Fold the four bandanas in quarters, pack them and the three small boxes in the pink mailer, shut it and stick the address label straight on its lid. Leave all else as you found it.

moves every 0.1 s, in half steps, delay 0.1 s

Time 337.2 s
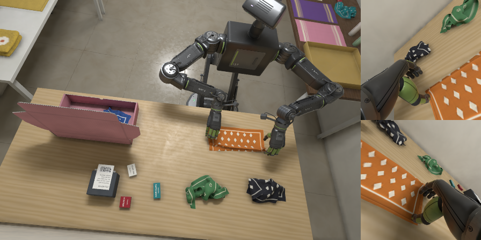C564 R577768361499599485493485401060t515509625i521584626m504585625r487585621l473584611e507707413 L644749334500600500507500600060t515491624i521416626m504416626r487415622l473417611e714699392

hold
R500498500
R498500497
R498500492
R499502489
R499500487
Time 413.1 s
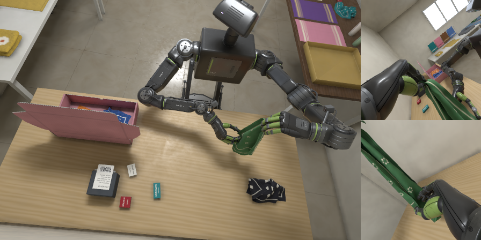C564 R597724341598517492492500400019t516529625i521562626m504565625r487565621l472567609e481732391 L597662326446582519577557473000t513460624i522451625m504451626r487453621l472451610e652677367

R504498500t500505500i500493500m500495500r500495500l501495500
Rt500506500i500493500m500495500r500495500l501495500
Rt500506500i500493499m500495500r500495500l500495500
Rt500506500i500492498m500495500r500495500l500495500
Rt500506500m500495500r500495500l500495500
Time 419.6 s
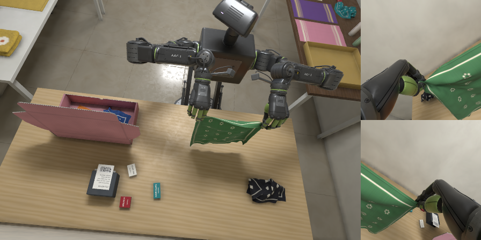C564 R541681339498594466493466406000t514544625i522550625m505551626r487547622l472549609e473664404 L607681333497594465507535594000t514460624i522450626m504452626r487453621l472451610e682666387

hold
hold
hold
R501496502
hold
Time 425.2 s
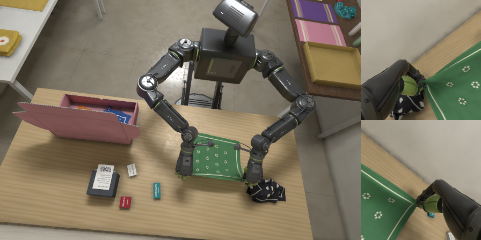C564 R534749294498598479493479402000t514544625i522550626m505552626r487547622l472549609e483696383 L607749287498598480508520598000t514460624i522450626m504451626r487453621l472451610e669697368

hold
hold
R493500499
R497506486500502500500 L506504499499498498500
R501512472 L505504502
R501510472 L505502504
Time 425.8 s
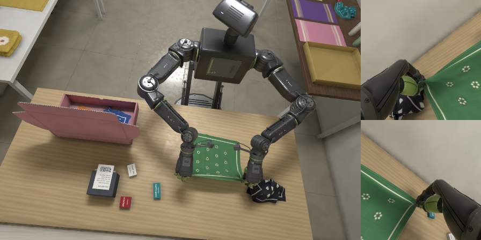C564 R535750291498598479492479403000t514544625i522550626m505552626r487547622l472549609e485697381 L607749287499598480507520598000t514460624i522450626m504451626r487453621l472451610e669698368

R500498484503500501500 L502498508
R499480507504500500500 L503484517503500498500
R499462528506502499500e494472506 L505472525506500499500
R500454541506502499500 L505464529506500499500
R501456547507500501500 L506466531506500499500
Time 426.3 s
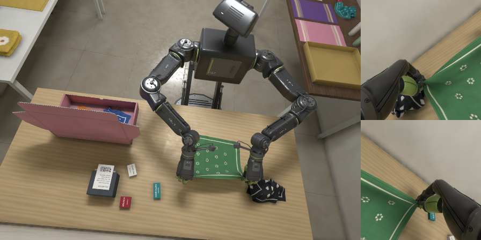C564 R535747291499598482492482402000t514544625i522550626m505552626r487547622l472549609e486694381 L607747290499598482507518598000t514459624i522450626m504451626r487453621l472451610e671696369

R501466547507500501500 L504472532509500500500
R502474545509500500500 L505478534509500500500
R503480546509500500500 L504480537506500499500
R503482551507500501500 L504480541506500499500e513478511
R502482554506500499500 L504484544508500498500e509482509
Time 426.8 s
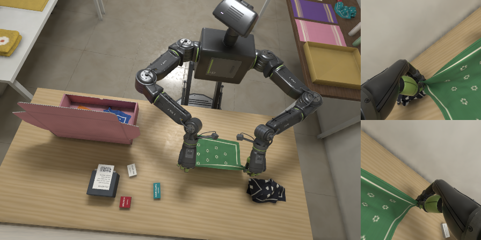C564 R536738304499599489492489401000t514544625i522550626m505552626r487547622l472549609e480689385 L608740299499599488507512599000t514459624i522450626m504451626r487453621l472451610e674692372

R502486554508500498500 L504486544508500498500e512490509
R501492552509502500500e487486514 L504492544507500501500e512494509
R503498551507500501500e489488513 L504496541507500501500
R505504550506500499500e486496512 L505504543506500499500
R503508551506500499500m500489494e486500512 L504508544504500500500
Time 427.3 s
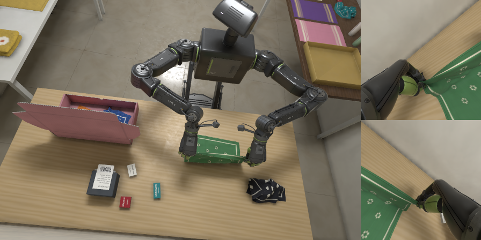C564 R538736320500600495492495400000t514545625i522550626m505552626r487547622l472549609e475685391 L609737312500600495507505600000t514459624i522450626m504451626r487453621l472451610e679688375

R503514551504500500500 L504514544504500500500
R504518548504500500500 L503518542506500499500
R503516537504500500500 L504514532
R501510527 L503512521503500501500
R502504515503500501500 L502506512
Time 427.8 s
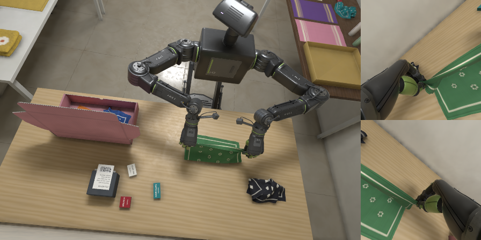C564 R538740332500600499492499400000t514545625i522550626m504552626r487547622l472549609e472687393 L609741323500600499507501600000t514459624i522450626m504451626r487453621l472451610e682690377

hold
L501498502
R498498501
hold
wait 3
R501504511496502500500 L500504509497500499500
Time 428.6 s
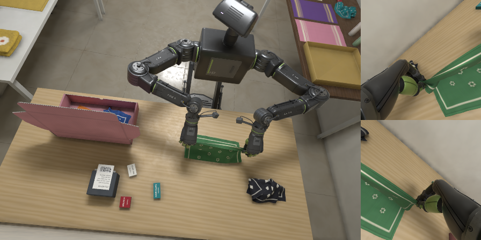C564 R538741333500600500492500400000t514545625i522550626m504552626r487547622l472549609e472687393 L609742323500600499507501600000t514459624i522450626m504451626r487453621l472451610e682690377

R501512522491502500500 L500510516491502500500
R502520533487502501500 L502518524488504502500
R503524539485504502500 L502522529485504502500
R504528541483504503500 L501526531485506502500
R505530538482504501500e497516499 L500526530483506503500
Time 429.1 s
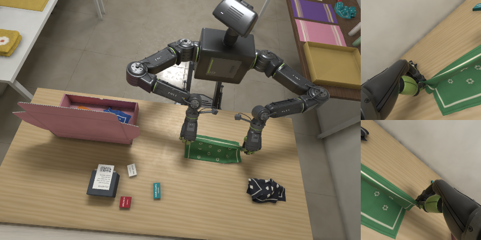C564 R539745339499600491490491401000t514545625i522550626m504552626r487547622l472549609e470689394 L609746327500600491509509599000t514459624i522450626m504451626r487453621l472451610e685693379

R503530539482504501500 L500528530483504503500
R503530537481502503500 L502528529483502503500
R503534537481500503500 L502530529480502502500e510524506
R503534535479500503500 L502530529479502503500
R503534535479500503500 L499532528479500503500
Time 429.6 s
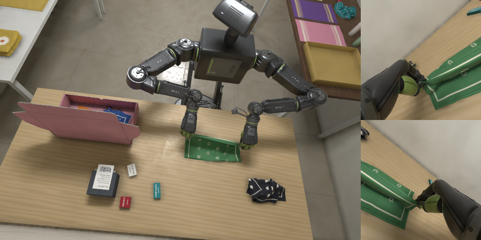C564 R540754348497596474488474404000t513545625i522550626m504552626r487547622l472549609e470696393 L610754334497597474512526596000t514459624i522450626m504451626r487453621l472451610e689700381

R503536535480500504500 L501534527479500503500
R504536532479500503500 L500532525479500503500
R503538530479500503500e524546482 L502534524480500504500
R501530522483500503500e520536487 L501528518483500503500
R502520515489500501500 L501518511489500501500
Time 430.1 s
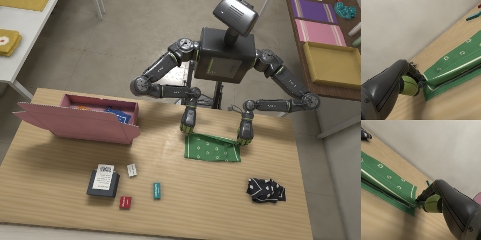C564 R540765356494588454488453412000t513545625i522550626m504552626r487547622l472549609e475710389 L610764341494589454511546588000t514460624i522450626m504451626r487453621l472451610e689713383

R500510509494500501500 L499508507
L500502504497500499500
hold
hold
L500498500
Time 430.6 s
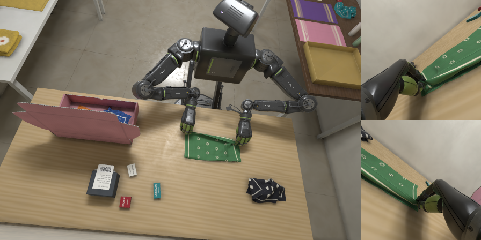C564 R541767357494587450489450414000t513545625i522550626m504552626r487547622l472549609e476712388 L610766342494587450511550586000t514459624i522450626m504451626r487453621l472451610e689715383

hold
hold
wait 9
R499484489504498500500 L500486496504500500500
R497468479511498499500 L498470485511498499500e501466493
R495454466515498498500 L498456476515496498500e499450489
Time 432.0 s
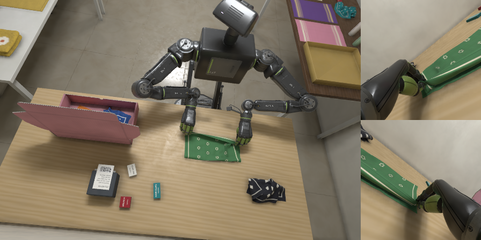C564 R540765356494588453489452413000t513545625i522550626m504552626r487547622l472549609e475711389 L610764341494588453511548587000t514459624i522450626m504451626r487453621l472451610e689714383

R495446457520496498500 L496446468520494498500
R494440453521494497500 L497444465521494497500
R496442452520494498500e482436521 L498444464520496498500
R495444450514496497500 L497446463515498498500
R497446449510498497500 L497448461509498500500
